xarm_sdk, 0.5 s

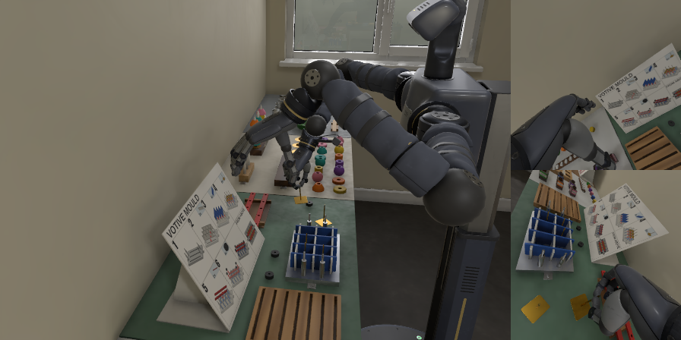R 414 -129 123, -3 -3 -100, 58 81 -4, 0, tips 17 37 106, 19 52 108, 6 44 67, -10 40 60, -21 40 54. L 449 399 427, 0 0 -100, -100 0 0, 96, tips 15 12 123, 21 -106 124, 4 -106 125, -13 -107 122, -28 -104 102. Base. Camera 319 1250 813, 16 -90 -41, -98 -17 -1
right.set_servo_cartesian([414.3, -129.0, 122.6, -177.9, -0.3, 144.3])
right.set_gripper_position(0)
right.move_thumb(17.4, 37.4, 105.8)
right.move_index(19.0, 52.2, 107.9)
right.move_middle(6.4, 43.6, 66.6)
right.move_ring(-9.5, 40.1, 59.6)
right.move_little(-21.4, 39.7, 53.8)
left.set_servo_cartesian([448.9, 398.5, 427.2, -180.0, 0.0, -90.0])
left.set_gripper_position(850)
left.move_thumb(15.1, 12.0, 123.1)
left.move_index(21.1, -105.7, 124.2)
left.move_middle(4.0, -106.2, 125.3)
left.move_ring(-12.5, -106.9, 121.5)
left.move_little(-28.1, -104.4, 102.2)
base.move(0.0, 0.0, 0.0)

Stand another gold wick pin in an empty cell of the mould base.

right.set_servo_cartesian([389.7, -9.5, 161.0, -174.4, -0.2, 138.4])
right.move_thumb(18.4, 41.4, 104.7)
right.move_index(20.0, 48.2, 106.0)
right.move_middle(6.5, 44.6, 64.1)
right.move_ring(-10.0, 41.2, 58.0)
right.move_little(-21.3, 40.5, 53.0)
left.set_servo_cartesian([449.6, 399.5, 426.4, -180.0, -0.1, -90.0])
